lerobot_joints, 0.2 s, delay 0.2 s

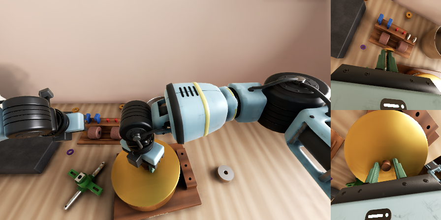R joints 110 4 -98 101 -92 82 -52, 369 62 117, 0 0 -100, -50 -87 0, 39. L joints 113 66 -98 132 54 -79 82, 472 297 172, 53 10 -84, 20 -98 0, 6. Torso joints 456. Base. Head 0 44. Camera 166 0 555, 72 0 -69, 0 -100 0
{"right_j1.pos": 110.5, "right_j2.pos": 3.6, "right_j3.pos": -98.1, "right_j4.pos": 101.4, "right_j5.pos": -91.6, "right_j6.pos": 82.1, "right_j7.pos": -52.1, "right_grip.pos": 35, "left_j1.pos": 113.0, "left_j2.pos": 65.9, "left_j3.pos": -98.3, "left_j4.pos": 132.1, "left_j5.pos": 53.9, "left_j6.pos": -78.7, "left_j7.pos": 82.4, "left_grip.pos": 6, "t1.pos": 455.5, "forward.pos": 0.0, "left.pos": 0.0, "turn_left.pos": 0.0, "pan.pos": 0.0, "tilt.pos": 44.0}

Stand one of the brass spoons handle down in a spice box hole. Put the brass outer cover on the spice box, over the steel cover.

{"right_j1.pos": 112.1, "right_j2.pos": 4.9, "right_j3.pos": -95.7, "right_j4.pos": 100.9, "right_j5.pos": -88.9, "right_j6.pos": 83.6, "right_j7.pos": -53.1, "right_grip.pos": 35, "left_j1.pos": 113.1, "left_j2.pos": 65.8, "left_j3.pos": -98.3, "left_j4.pos": 132.1, "left_j5.pos": 54.0, "left_j6.pos": -78.7, "left_j7.pos": 82.4, "left_grip.pos": 0, "t1.pos": 455.6, "forward.pos": -0.1, "left.pos": 0.0, "turn_left.pos": 0.0, "pan.pos": 0.0, "tilt.pos": 43.9}
